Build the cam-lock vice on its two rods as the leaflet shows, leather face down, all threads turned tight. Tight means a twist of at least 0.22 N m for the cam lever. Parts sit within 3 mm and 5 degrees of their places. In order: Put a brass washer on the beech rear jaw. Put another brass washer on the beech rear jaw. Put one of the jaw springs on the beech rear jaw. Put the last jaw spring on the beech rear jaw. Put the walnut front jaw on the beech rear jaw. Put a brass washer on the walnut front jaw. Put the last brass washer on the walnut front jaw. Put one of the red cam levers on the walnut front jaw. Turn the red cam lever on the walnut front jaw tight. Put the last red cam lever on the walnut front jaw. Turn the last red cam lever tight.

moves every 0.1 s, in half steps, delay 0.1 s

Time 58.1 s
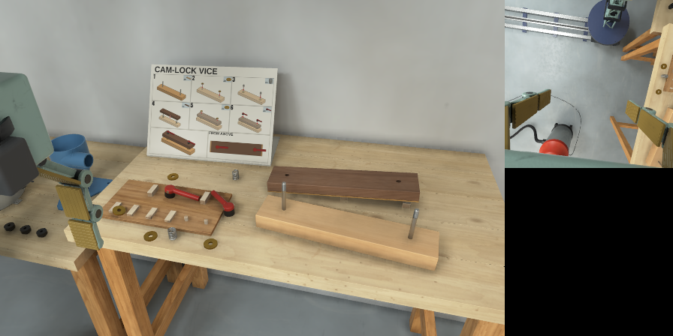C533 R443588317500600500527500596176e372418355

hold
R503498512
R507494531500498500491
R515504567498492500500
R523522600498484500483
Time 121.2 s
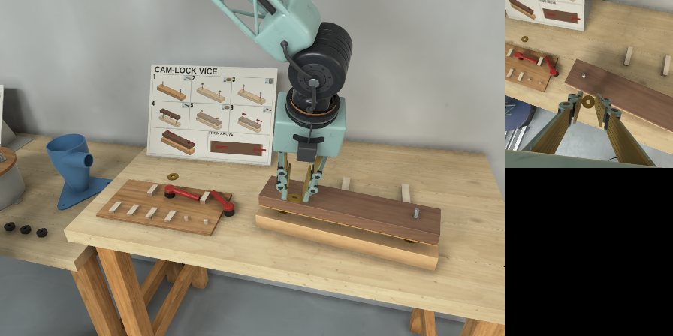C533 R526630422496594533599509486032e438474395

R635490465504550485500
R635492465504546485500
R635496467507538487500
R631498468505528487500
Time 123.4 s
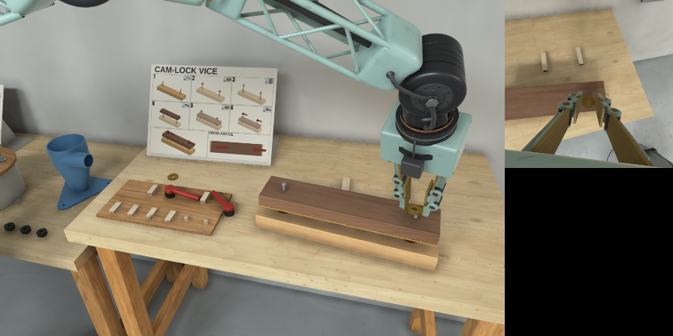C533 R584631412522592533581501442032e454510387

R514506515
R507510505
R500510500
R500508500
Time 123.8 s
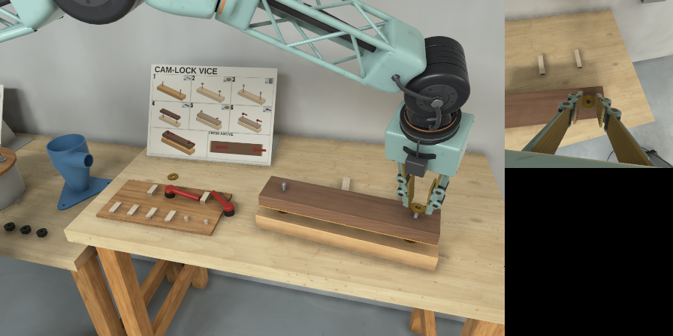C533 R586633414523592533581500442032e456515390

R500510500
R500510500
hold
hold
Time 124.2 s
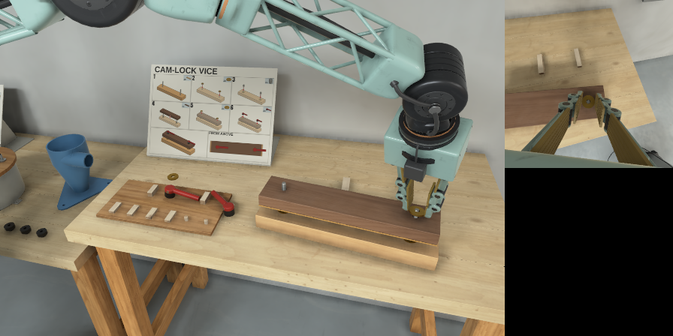C533 R586635414523591533581500442032e456516390

hold
R500506500
R500512500
R500512500
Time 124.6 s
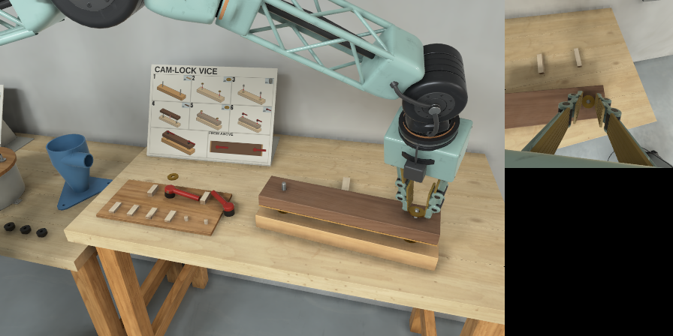C533 R586635414523592533581500442032e456516390

R500508500500500500515
hold
hold
hold
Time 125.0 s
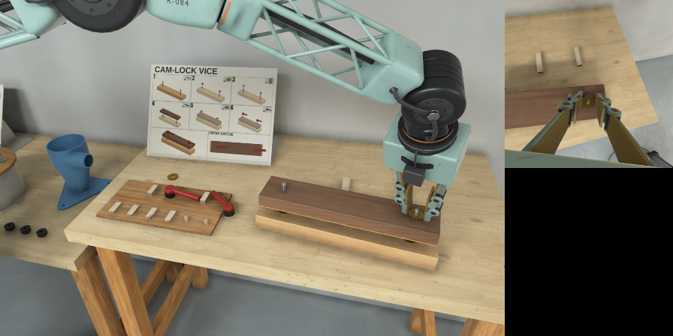C533 R586637414523592533581500442037e456518390

hold
hold
hold
hold
hold
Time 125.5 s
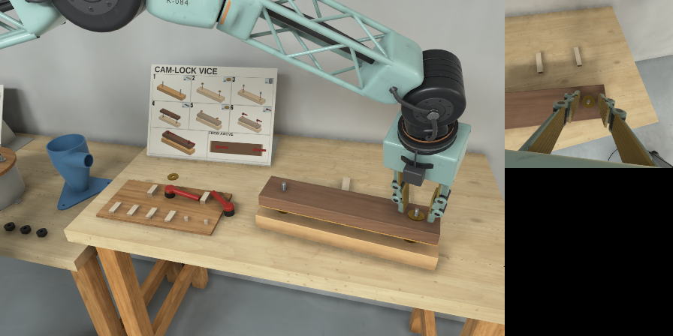C533 R586637414523592533581500442048e456518390

R500480500
R496458502
R477432513
R451428528498498500500
R422444545496494500500
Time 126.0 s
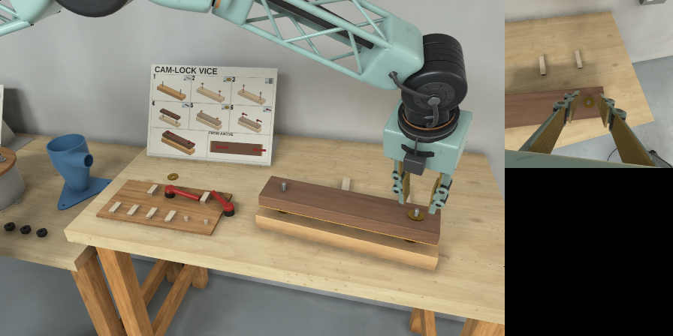C533 R585630415524591533581500442048e454510390

R400470557494492501500
R390496562492488503500
R386502563488484503500
R384508565487480505500
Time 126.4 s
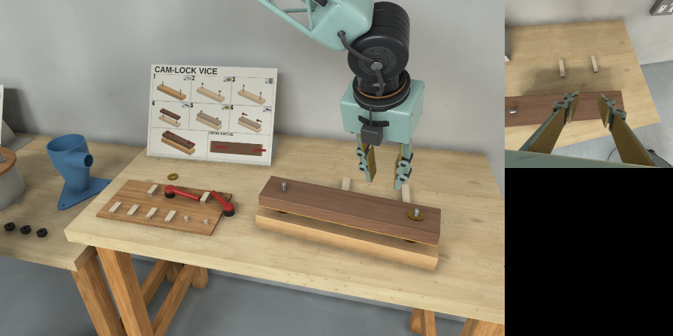C533 R567622425524592531584496445048e444485397

R384512565487478505500
R384516565487476505500
R384518565485476506500
R386520565485476508500
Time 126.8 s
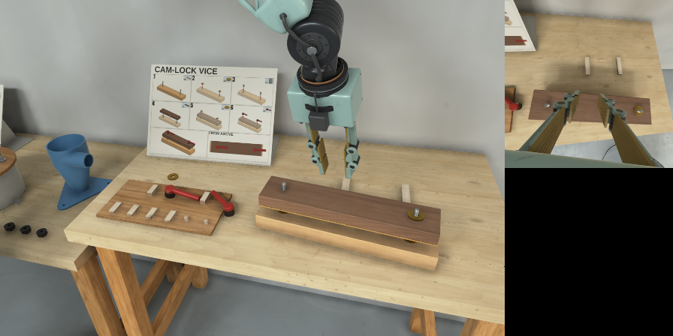C533 R543624438521594526590492458048e435469407

R386522565487476507500
R386524565487476507500
R386524565487478507500
R388526565487478507500
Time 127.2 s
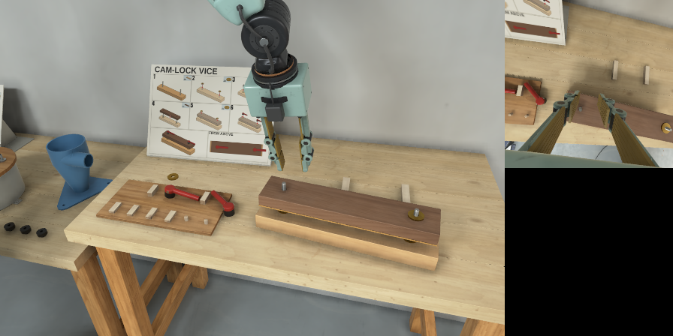C533 R519628451516597520596489474048e426460419

R388528565487478507500
R386528565489476507500
R388530565489476509500
R390530562489476509500
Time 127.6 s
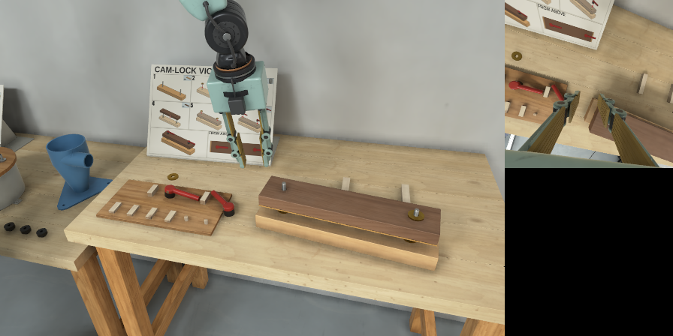C533 R496633465512598513599490490048e419455432

R388530563489478509500
R388532563489478507500
R390534562491478507500
R390536562491478509500
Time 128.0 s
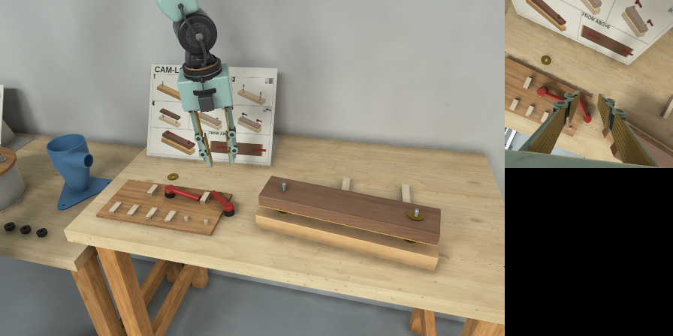C533 R473640477507600507600493507048e413454446

R390538560491480509500
R394542560493484509500
R398544557497488506500
R417550547498492504500
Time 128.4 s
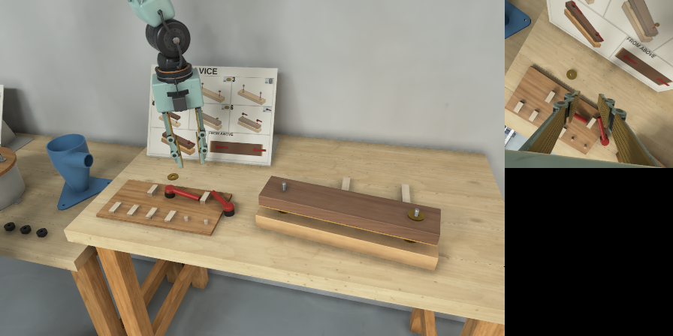C533 R451647490502600501598498521048e406456462

R435552535
R462542522500498504500
R483530510
R496516500
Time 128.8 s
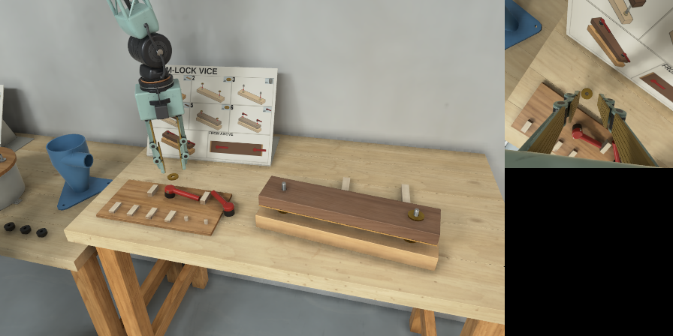C533 R437657498501600499597499525048e403462474

hold
R500500500
R500500500
R500502500
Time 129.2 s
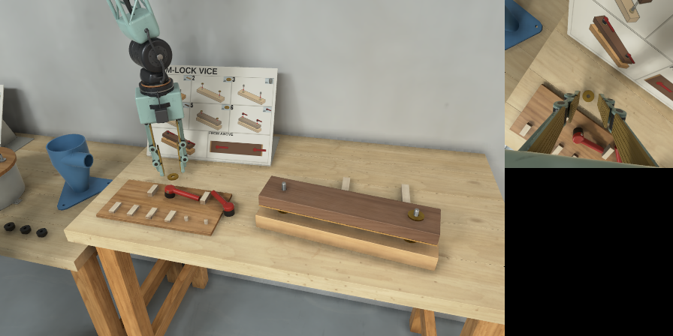C533 R436659498500600500597500525048e404463474

R500508498
R498516496
R498522496
R498520498
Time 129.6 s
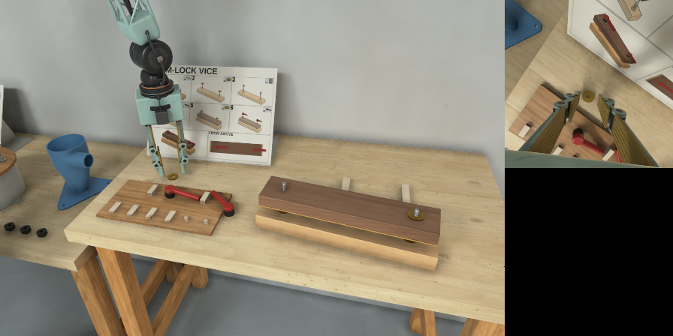C533 R436661498500600500597500525048e405465475

R500516502
R500510502
R500504500
hold
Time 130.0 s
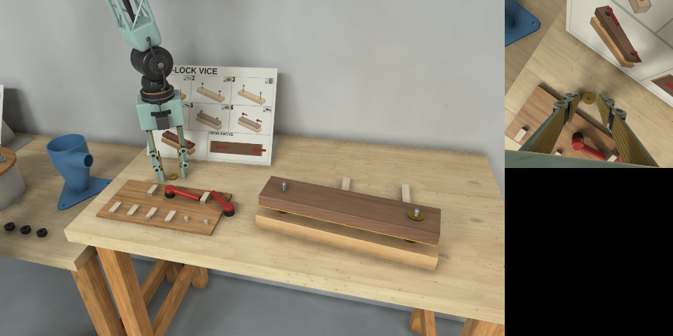C533 R436664498500600500597500525048e407467476

hold
R500502500500500500490
R500502500500500500490
R500502500500500500490
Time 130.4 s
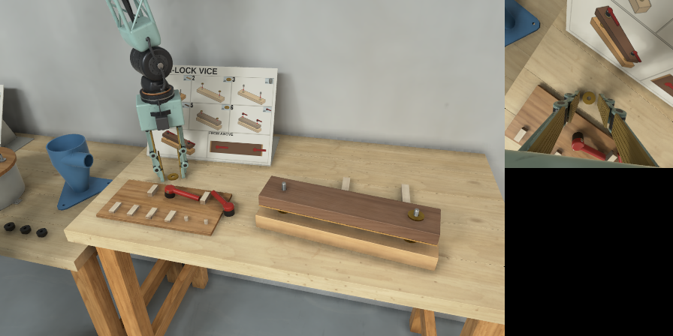C533 R436664498500600500597500525048e407467476

R500502500500500500484
hold
hold
hold
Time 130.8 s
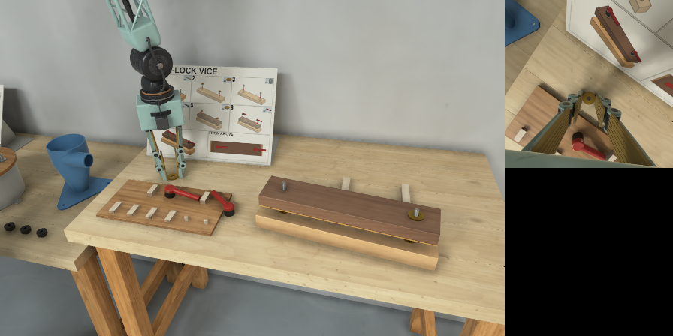C533 R436664498500600500597500525032e407467476

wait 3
R502484498
R511464493
R537446470500502500500
R567442448500504502500
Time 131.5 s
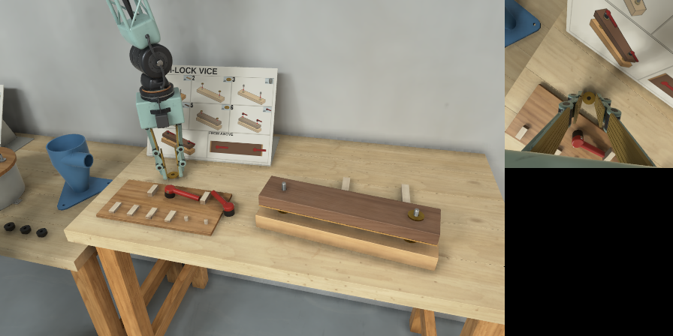C533 R437661497500600500597499525032e406465474

R587444432500508502500
R595446427500514500500
R595452427498516498500
R596452425498516498500
